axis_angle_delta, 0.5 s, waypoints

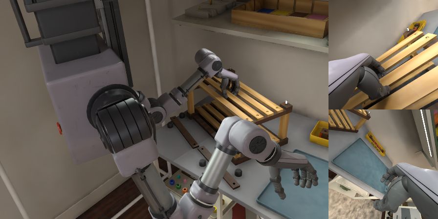R 420 -342 275, 7 -36 -93, 98 18 0, 52, tips 15 13 125, 24 80 126, 5 80 126, -14 80 122, -35 81 110. L 627 249 207, 0 -7 -100, -100 0 0, 25, tips 15 -26 124, 22 -66 126, 5 -66 125, -12 -66 121, -31 -62 110. Base. Camera -58 -761 924, 28 79 -54, 91 -40 -11

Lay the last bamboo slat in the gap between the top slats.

right position: 0.0 0.0 0.0; gripper: 5.3; thumb: 0.0 0.0 0.0; index: 0.0 0.0 0.0; middle: 0.0 0.0 0.0; ring: 0.0 0.0 0.0; little: 0.0 0.0 0.0
left position: -0.1 0.0 -0.2; rotation: -0.18 0.97 0.17 0.4; gripper: 3.1; thumb: 0.0 0.4 0.0; index: 0.0 -0.4 0.0; middle: 0.0 -0.4 0.1; ring: 0.0 -0.3 0.0; little: -0.1 -0.4 0.0
base: 0.0 0.0 0.0
